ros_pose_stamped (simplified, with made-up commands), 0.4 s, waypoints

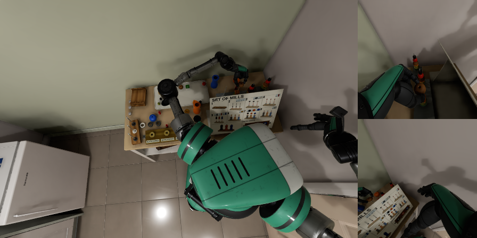R 328 -108 439, 16 52 -84, 87 -47 -13, 96, tips 15 -12 123, 21 106 124, 4 106 125, -13 107 122, -28 104 102. L 520 204 203, -24 -39 -89, -86 51 0, 18, tips 16 -23 125, 15 -68 126, 6 -44 69, -10 -41 61, -21 -40 55. Base. Camera -104 110 1070, 24 28 -93, 59 -80 -9
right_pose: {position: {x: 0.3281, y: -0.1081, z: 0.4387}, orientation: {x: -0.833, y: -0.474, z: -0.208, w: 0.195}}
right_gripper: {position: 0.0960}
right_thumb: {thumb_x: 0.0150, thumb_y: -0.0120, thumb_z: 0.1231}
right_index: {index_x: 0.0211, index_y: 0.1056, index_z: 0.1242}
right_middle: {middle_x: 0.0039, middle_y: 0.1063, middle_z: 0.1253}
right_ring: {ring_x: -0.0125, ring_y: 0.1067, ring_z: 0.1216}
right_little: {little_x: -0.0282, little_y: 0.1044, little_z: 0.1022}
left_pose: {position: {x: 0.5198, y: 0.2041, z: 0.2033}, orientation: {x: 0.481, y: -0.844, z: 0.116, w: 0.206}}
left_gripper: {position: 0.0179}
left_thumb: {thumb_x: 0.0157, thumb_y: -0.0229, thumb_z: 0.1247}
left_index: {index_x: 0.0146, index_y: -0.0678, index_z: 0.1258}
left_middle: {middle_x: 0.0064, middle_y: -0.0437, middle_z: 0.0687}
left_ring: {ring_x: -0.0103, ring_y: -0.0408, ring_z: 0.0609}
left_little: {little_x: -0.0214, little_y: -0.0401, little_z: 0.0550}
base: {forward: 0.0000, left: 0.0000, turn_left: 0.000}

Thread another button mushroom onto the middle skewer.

right_pose: {position: {x: 0.3280, y: -0.1083, z: 0.4387}, orientation: {x: -0.833, y: -0.474, z: -0.208, w: 0.195}}
right_thumb: {thumb_x: 0.0149, thumb_y: -0.0120, thumb_z: 0.1231}
left_pose: {position: {x: 0.5199, y: 0.2041, z: 0.1970}, orientation: {x: 0.481, y: -0.844, z: 0.116, w: 0.206}}
left_gripper: {position: 0.0031}
left_thumb: {thumb_x: 0.0160, thumb_y: -0.0286, thumb_z: 0.1237}
left_index: {index_x: 0.0153, index_y: -0.0619, index_z: 0.1247}
left_middle: {middle_x: 0.0063, middle_y: -0.0437, middle_z: 0.0690}
left_ring: {ring_x: -0.0100, ring_y: -0.0405, ring_z: 0.0611}
left_little: {little_x: -0.0209, little_y: -0.0400, little_z: 0.0548}
